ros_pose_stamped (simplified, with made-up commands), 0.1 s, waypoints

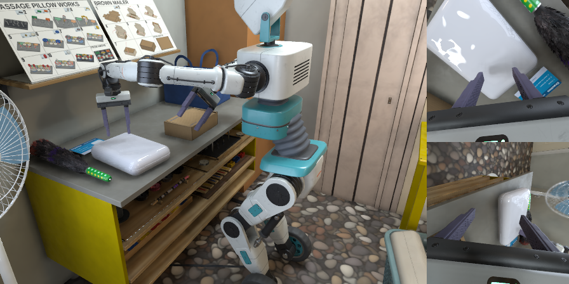R 349 173 133, 21 69 -69, 21 66 72, 110. L 566 377 111, 0 0 -100, 65 76 0, 71. Base. Camera -456 1198 624, 50 -76 -42, -84 -55 -2
right_pose: {position: {x: 0.3491, y: 0.1729, z: 0.1326}, orientation: {x: 0.137, y: 0.910, z: 0.387, w: 0.058}}
right_gripper: {position: 0.1104}
left_pose: {position: {x: 0.5665, y: 0.3766, z: 0.1110}, orientation: {x: 0.346, y: 0.938, z: 0.000, w: 0.001}}
left_gripper: {position: 0.0710}
base: {forward: 0.0000, left: 0.0000, turn_left: 0.000}

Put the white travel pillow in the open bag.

right_pose: {position: {x: 0.3493, y: 0.1729, z: 0.1328}, orientation: {x: 0.136, y: 0.909, z: 0.389, w: 0.059}}
left_pose: {position: {x: 0.5691, y: 0.3810, z: 0.0850}, orientation: {x: 0.341, y: 0.940, z: 0.002, w: 0.001}}
base: {forward: 0.0001, left: 0.0000, turn_left: 0.000}
